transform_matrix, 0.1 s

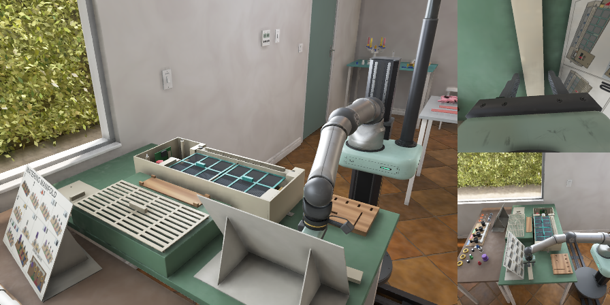R 767 50 14, 0 0 -100, 100 9 0, 61. Base. Camera 1525 302 688, -75 -53 -40, -57 82 -2
matrix: -0.088 0.996 0.004 0.767 0.996 0.088 0.001 0.050 0.001 0.004 -1.000 0.014; gripper: 0.061
base: 0.000 0.000 0.000

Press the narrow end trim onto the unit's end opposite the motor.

matrix: -0.088 0.996 0.004 0.766 0.996 0.088 0.001 0.050 0.001 0.004 -1.000 0.014; gripper: 0.030
